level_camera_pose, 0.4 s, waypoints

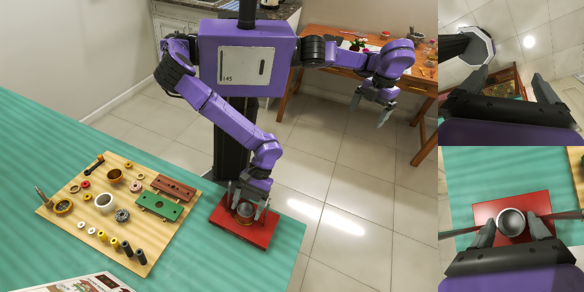R 99 686 428, -24 87 -44, -88 0 48, 68. L 510 502 685, 0 100 0, 50 0 -87, 94. Base. Camera 1553, 1 69 72, 100 -2 0
R525672357476587456412500548068 L628625421500600500550500413094 B500500500

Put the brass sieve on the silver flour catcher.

R526669360476586456412500548068
